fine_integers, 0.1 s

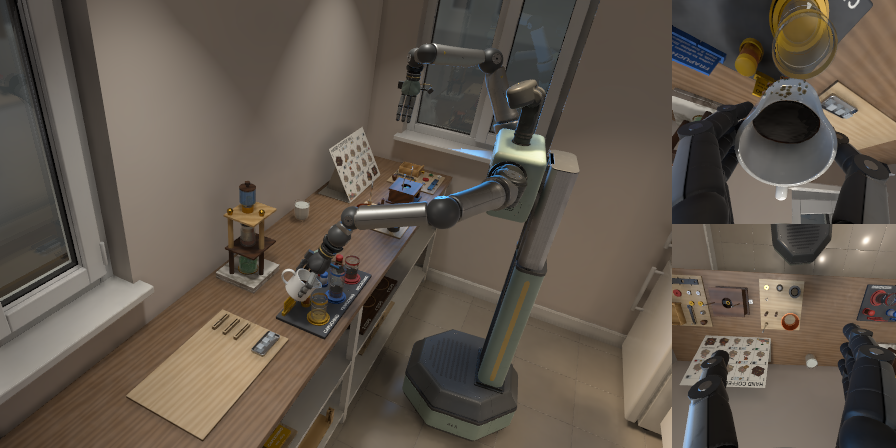R 526 -193 561, 0 0 -100, 0 100 0, 126, tips 0 -75 145, 23 74 147, 0 74 147, -23 74 147. L 655 608 158, 44 17 -88, -36 93 0, 80, tips 0 51 145, 23 -42 146, 0 -47 147, -23 -40 147. Base. Camera 192 1832 1198, 24 -82 -52, -94 -33 9
52558,-19300,56146,-2,-31385,28,12610,0,-7530,14509,2303,7363,14674,0,7363,14674,-2303,7363,14674,65457,60837,15832,-4878,26106,1238,7979,0,5079,14485,2303,-4158,14639,0,-4670,14668,-2303,-4029,14666,0,0,0

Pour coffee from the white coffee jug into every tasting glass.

52505,-19322,56184,-3,-31387,23,12610,0,-7528,14510,2303,7360,14675,0,7360,14675,-2303,7360,14675,65514,61984,15127,-5163,25995,1411,6522,0,2129,14197,2303,-2521,14445,0,-2924,14562,-2303,-2339,14375,-2,1,-1
